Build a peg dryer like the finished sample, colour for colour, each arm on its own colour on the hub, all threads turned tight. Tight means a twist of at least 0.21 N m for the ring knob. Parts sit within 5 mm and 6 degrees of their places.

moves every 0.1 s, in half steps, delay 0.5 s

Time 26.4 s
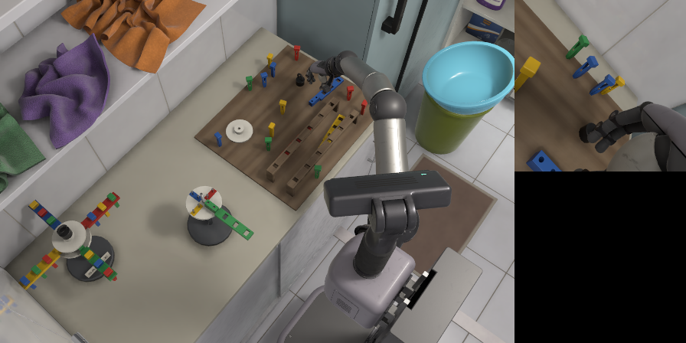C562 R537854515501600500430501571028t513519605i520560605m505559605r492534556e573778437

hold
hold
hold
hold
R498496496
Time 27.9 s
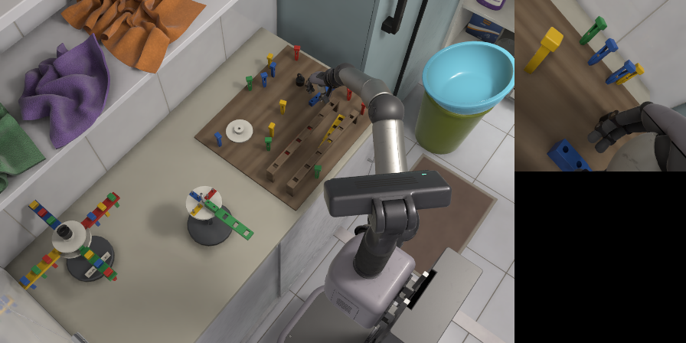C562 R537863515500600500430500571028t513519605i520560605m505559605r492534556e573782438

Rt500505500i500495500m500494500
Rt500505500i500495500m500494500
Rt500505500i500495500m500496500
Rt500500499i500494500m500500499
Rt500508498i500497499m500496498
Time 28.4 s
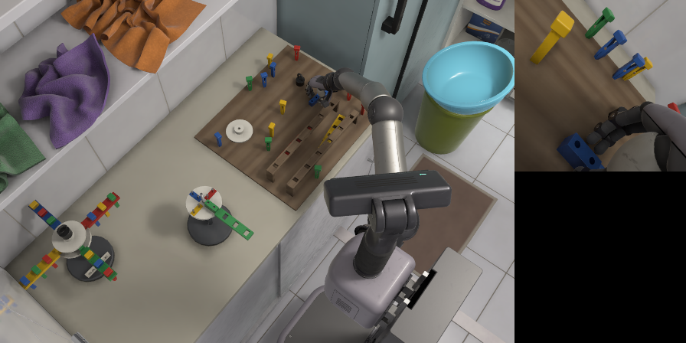C562 R537869515500600500430500571019t513523605i520556605m505555606r492534556e574786439

Rt502518494i499493497m499491496r500500498
Rt503528488i498490495m499487494
Rt503528488i498488495m499486494r500500497
R497482494500498500500
R492454488500492500500i497487495m499486493r500500498
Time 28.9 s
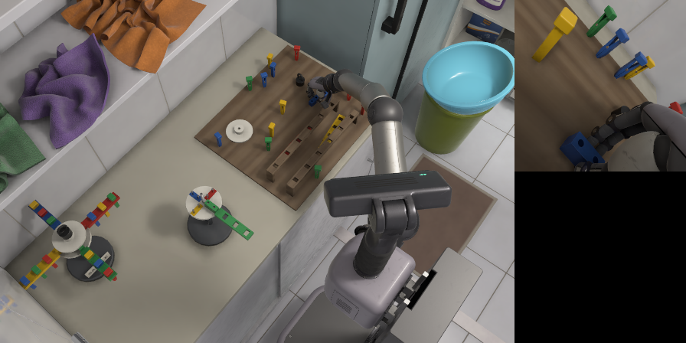C562 R537869515500600501430499571013t513525605i520550606m506551606r492534556e574787439

R470430464500480500500r500500498
R439420427500466500500t503527488r500500498
R409422395500454500500
R391430373501444499500r500500498
R384438363501440499500
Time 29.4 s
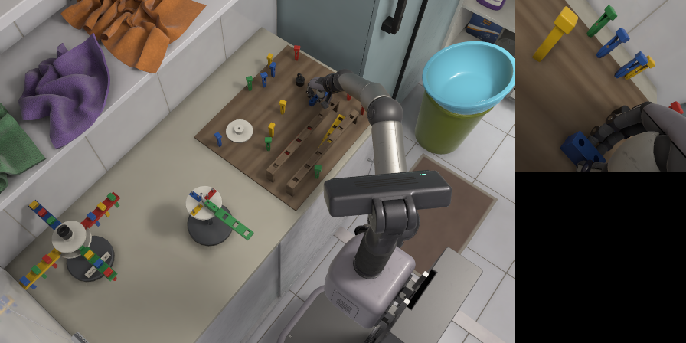C562 R536869515500600500430500571010t513528605i521550605m506551606r492534552e574785439

R381442360501440499500e477438466
R381444360500440500500r500501498e470446467
R381444358500440500500
R381444358500440500500
R381444358500438500500
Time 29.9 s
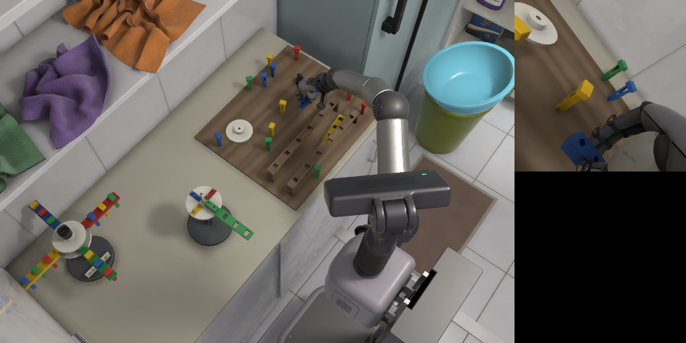C562 R523855499500600501414499551010t513528605i519550605m507550606r492534550e574771434

R381446358500438500500r500501499
R380446359501438501500
R380446359501440501500
R380446359501440501500
R381446358500440500500
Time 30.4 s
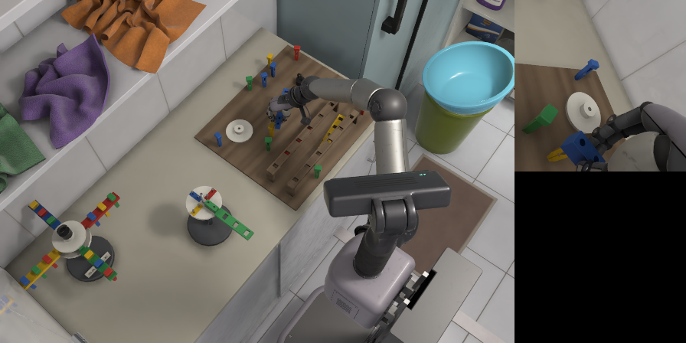C562 R500845473500600501401500514010t513528605i519551605m507550605r492535548e567761427

R381446358500440500500e412498460
R381446358500440500500
R381446358501440501500
R384448363501442501500
R391454370500446503500
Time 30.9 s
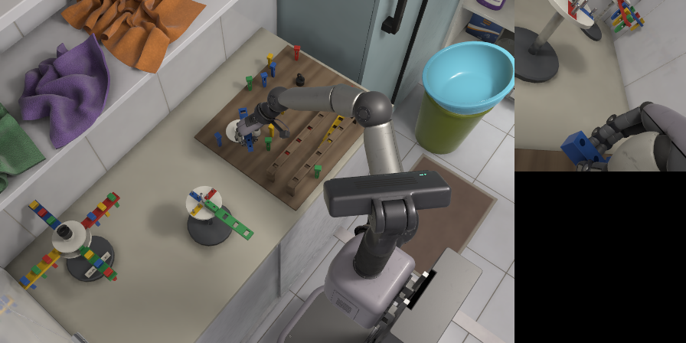C562 R476835446499600502404500473010t513528605i519551605m507550606r492536547e555758422

R409470389499454501500
R431492415499466501500
R458506445499478501500
R478508471
R491504486501494501500
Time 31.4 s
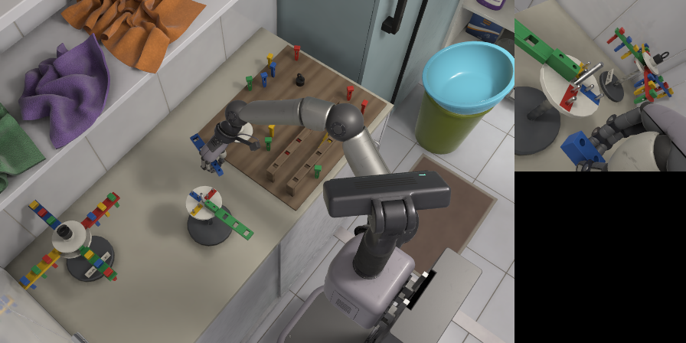C562 R454824420498600503422501438010t513528605i519551605m507550605r492536547e536760413

hold
hold
R501500499500500500500
hold
R501502499499498501500
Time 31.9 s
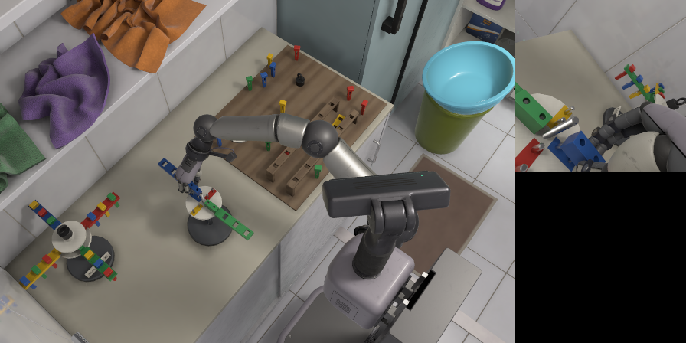C562 R442823407497600502435500424010t513528605i519551605m507550605r492536547e527766408

R501504496497492503500
R500506494496488504500
R500508494
R500510497
R500512497
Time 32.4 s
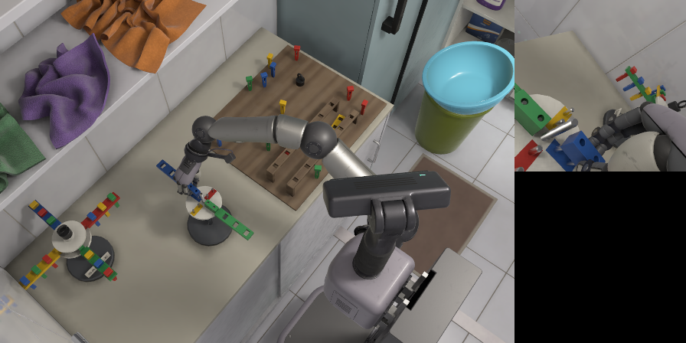C562 R442823407497600502436500424010t513528605i519551605m507550605r492536547e527766408

R501510496
hold
R501504499
R501500499
hold
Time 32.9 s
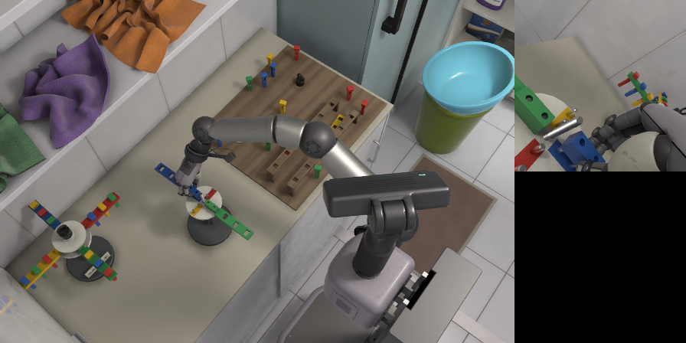C562 R442825406495600500440497420010t513528605i519551605m507550605r492536547e526768410

hold
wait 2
Rt504527488i499488495m498485492r500501500
hold
hold
R503508497i498489496m495484492
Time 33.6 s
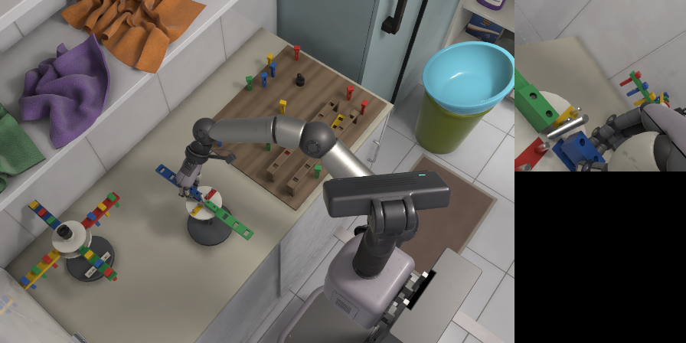C562 R442826406495600500440497420010t513528605i519551605m507550605r492536547e526769410

R503516497
R503520497
R501518499t502521492i498492497m496487494
R501512499t500507498i499497499m498496498
Rt500499500i500501500m501501500
Rt500498500i500502500m502502500
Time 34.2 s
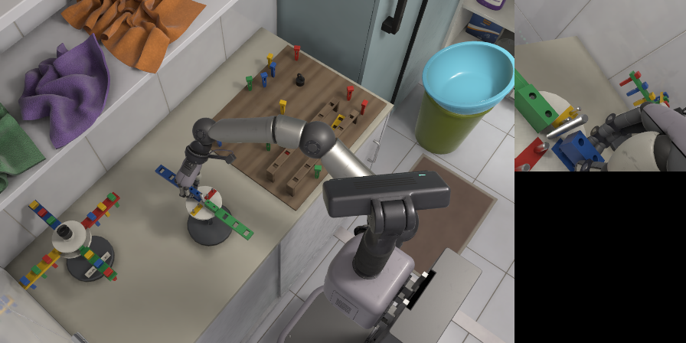C562 R442827406495600500440497420010t514527605i521550605m509550605r492537547e526769410

R501498499t500497500i500503500m502503500
R501492499t500496500i500504500m501504500
R501484499t500493500i500508500m499509499r500499504
R500470497t499495500i500505500m499506500r500497505
R500460497m498504500r500498505
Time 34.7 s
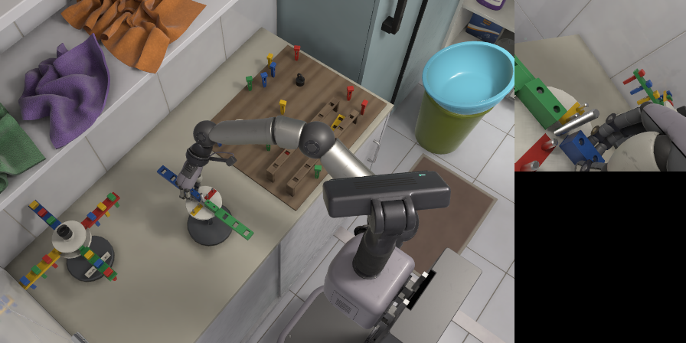C562 R442830406495600500440497420013t514526605i521552605m508551606r492537547e526770410

R500464497i499501500m497501500r500499505
hold
Rr500500503
hold
hold
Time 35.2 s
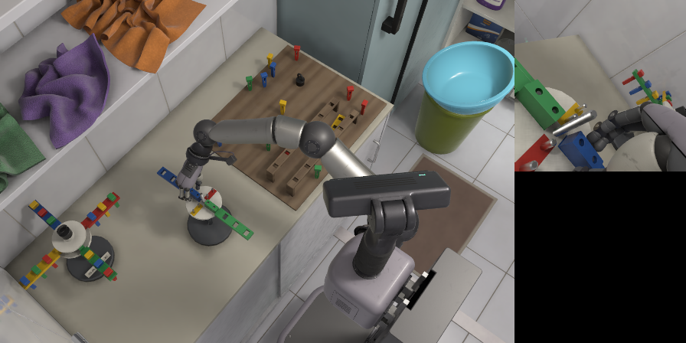C562 R442827406495600500440497420028t513519605i521559605m508560605r492534551e526769410

hold
R530494517501510499500t500501500i500499500m500498500
R563492541500522497500
R605490572500536494500m500499500
R634492591500546494500e624426533
R641494595500548494500
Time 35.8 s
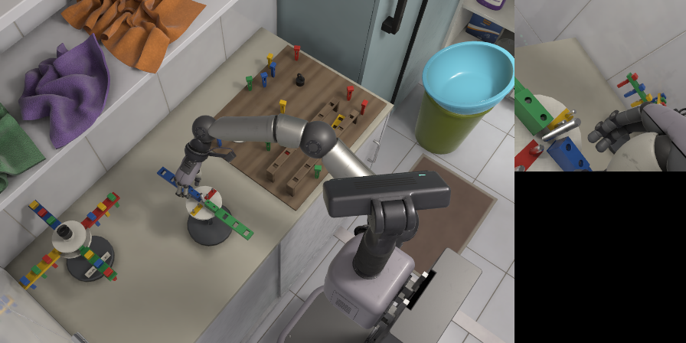C562 R442824406495600500440497420029t513519605i520560605m505560605r492534555e527768409

R631496585500544494500
R591498557498532496500
R551500530
hold
hold
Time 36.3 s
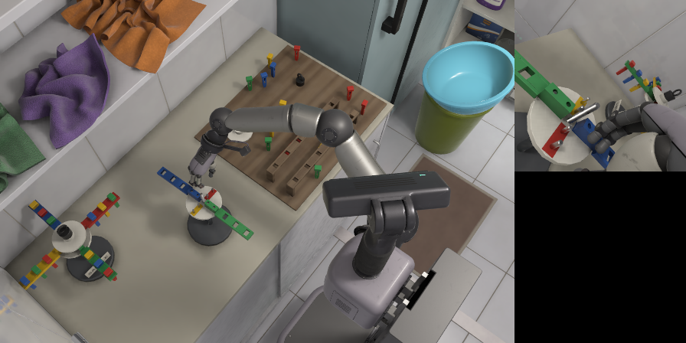C562 R457823417498600501426499433027t513519605i520559605m505559605r492534555e544757415

hold
hold
R529504519501508499500
R558512540501518499500
R598522568500530500500
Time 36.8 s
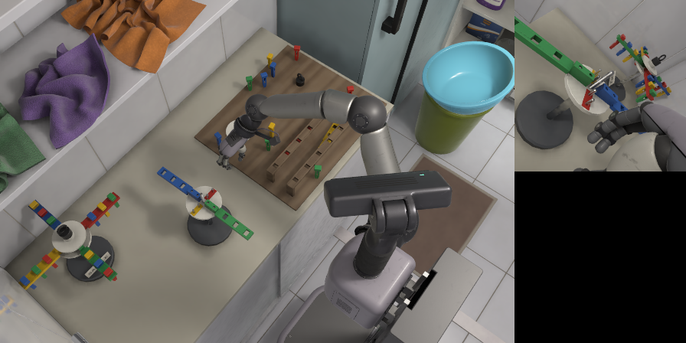C562 R472823427500600500416500446027t513519605i520559605m505559605r492534555e555753417

R627530587500538500500
R646534599500542500500
R653536603500544500500
R656536605500546500500
R656538605500546500500e598512500
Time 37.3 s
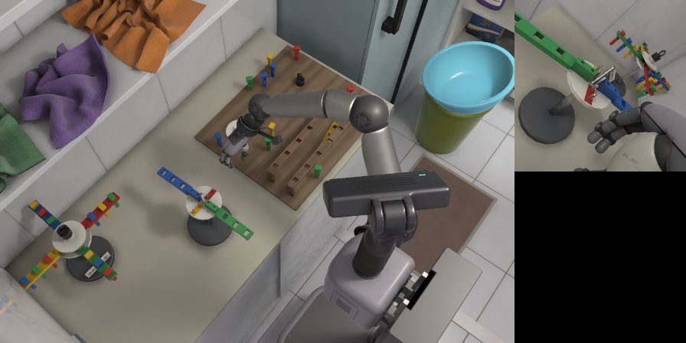C562 R476824430500600501413501451027t513519605i520559605m505559605r492534555e560752418

R656538605500546497500e588516496
R654538607500546497500e579518497
R656538608500548497500e564518496
R657536610501548499500e542512498
R657538610501548499500e528514502
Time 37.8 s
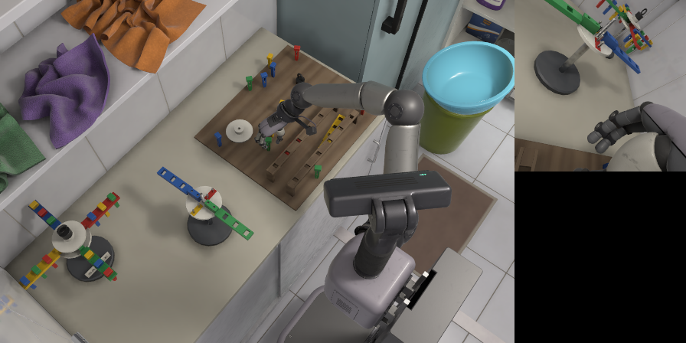C562 R504830450499600500403500477027t513520605i520559605m505559605r492534555e582753420

R657536610501546499500e512514508
R657536610501546499500e497520519
R656536608501546499500e484526529
R647534603501544499500e476532535
R634532594501540499500e480542539
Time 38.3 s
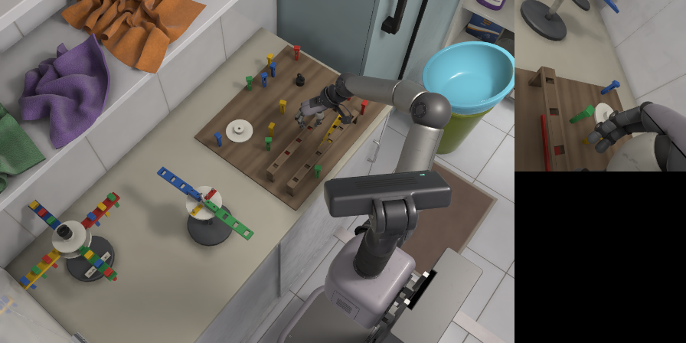C562 R534838471500600500400500508027t513520605i520559605m505559605r492534555e594756420

R606532574503532497500
R579532553501524499500
R545526531501516499500
hold
R507506504
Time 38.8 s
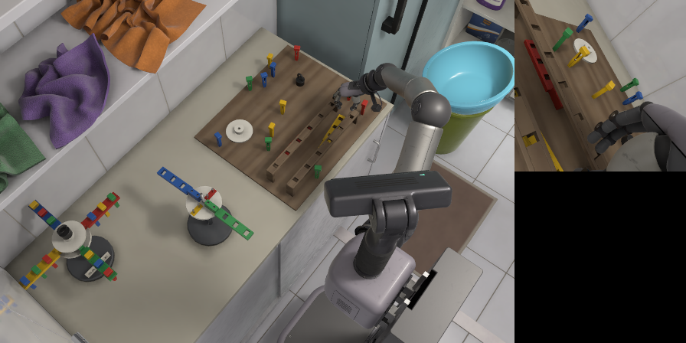C562 R564845492500600499407500538027t513520605i520559605m505559605r492534555e592762425

hold
hold
hold
hold
hold
